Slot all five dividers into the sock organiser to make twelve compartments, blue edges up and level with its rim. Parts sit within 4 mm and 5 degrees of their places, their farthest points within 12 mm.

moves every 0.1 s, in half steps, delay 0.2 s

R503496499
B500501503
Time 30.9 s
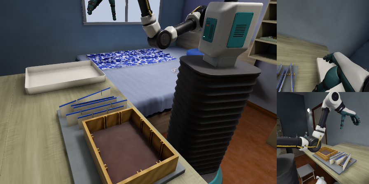C528 R458515465483596478402482498096t515488623i521606624m504606625r487607622l472604602e530541473

B499504512
B498507524
B498511535
B497515546
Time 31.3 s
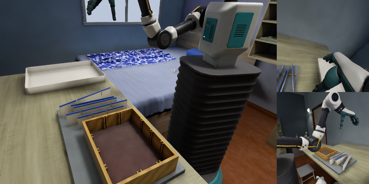C528 R459515459484596477402482494096t515488623i521606624m504606625r487607622l472604602e531541468

B496518555
B495519563
B495521570
B494523574
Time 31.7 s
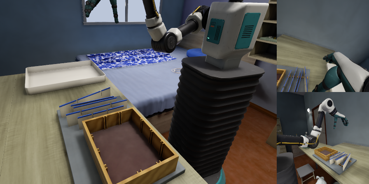C528 R466515432487596475404482481096t515488623i521606624m504606625r487607622l472604602e534540455

B494524578
B494524579
B494524577
B494523574
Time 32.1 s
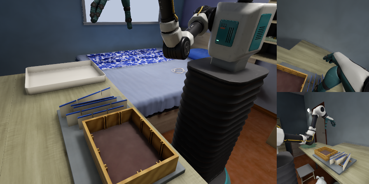C528 R487515387493596473412482457096t515488623i521606624m504606625r487607622l472604602e548541424

B494521570
B495519563
B496517555
R502498501 B497514545
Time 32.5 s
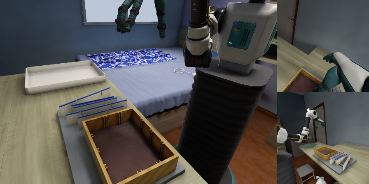C528 R512515355499596472422482439096t515488623i521606624m504606625r487607622l472604602e565541404

B498511534
B499507524
B499503511
hold
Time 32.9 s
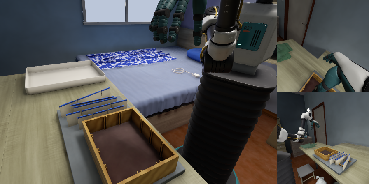C528 R528515340502596472430482431096t515488623i521606624m504606625r487607622l472604602e575541395

hold
hold
hold
hold
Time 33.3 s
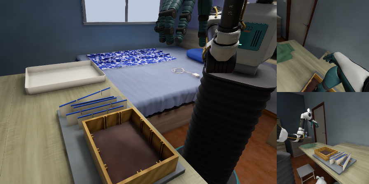C528 R528515340502596472430482431096t515488623i521606624m504606625r487607622l472604602e575541395

hold
hold
hold
hold
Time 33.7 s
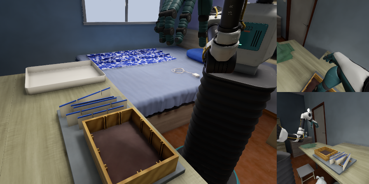C528 R529515340502596472430482431096t515488623i521606624m504606625r487607622l472604602e575541395

R499502502501504498500
R492510504499510496500
R482522509498516493500
R472532513498524489500
R464544519499532485500
R455554525497542484500
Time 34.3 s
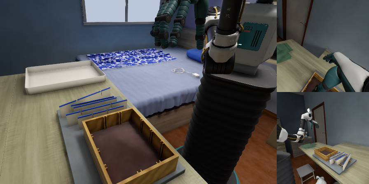C528 R525519341504596471423484438096t515488623i521606624m504606625r487607622l472604602e574544396

R449564531495548483500
R442570537493554483500
R437576546493558485500
R435580553494562487500
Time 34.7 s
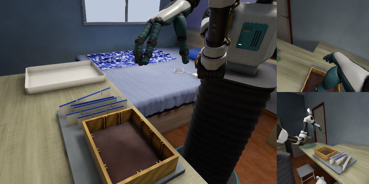C528 R515531346506594467407494465096t515488623i521606624m504606625r487607622l472604602e570553402

R436580562493564491500
R438578569491566497500
R437576576489568500500
R441570579488564504500
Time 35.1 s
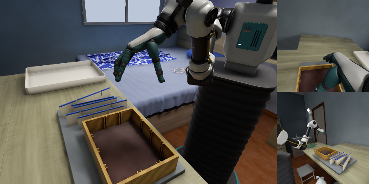C528 R500549358497592460401502511096t515488623i521606624m504606625r487607622l472604602e567565412

R446564583488562509500
R451556585487558512500
R458548585488554515500
R464540578490548518500
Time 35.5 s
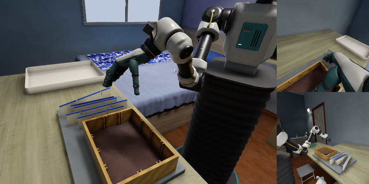C528 R486564375474587458416501554096t515488623i521606624m504606625r487607622l472604602e564576424

R470532572491542520500
R475524565491536518500
R480518557491530518500
R485512548494524517500
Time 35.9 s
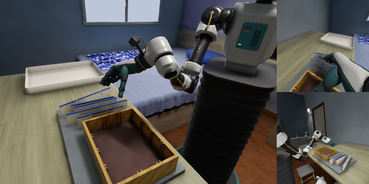C528 R477573392450579464439497579096t515488623i521606624m504606625r487607622l472604602e563583436

R492508535495518513500
R495502526497512509500
R499500515
R502496505499502502500
